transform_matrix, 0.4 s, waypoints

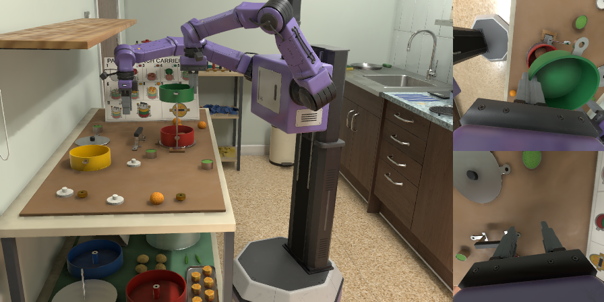R 630 -247 112, 0 0 -100, -26 -97 0, 50. L 411 -55 218, 0 1 -100, 97 -25 0, 4. Base. Camera 857 1475 536, -34 -88 -33, -94 35 2
right matrix: 0.967 -0.256 0.001 0.630 -0.256 -0.967 -0.002 -0.247 0.001 0.002 -1.000 0.112; gripper: 0.050
left matrix: 0.246 0.969 0.003 0.411 0.969 -0.246 0.007 -0.055 0.008 0.001 -1.000 0.218; gripper: 0.004
base: 0.000 0.000 0.000

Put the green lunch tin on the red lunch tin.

right matrix: 0.967 -0.257 0.001 0.630 -0.257 -0.967 -0.002 -0.247 0.002 0.002 -1.000 0.112
left matrix: 0.248 0.969 0.005 0.411 0.969 -0.248 0.005 -0.056 0.006 0.004 -1.000 0.198; gripper: 0.000
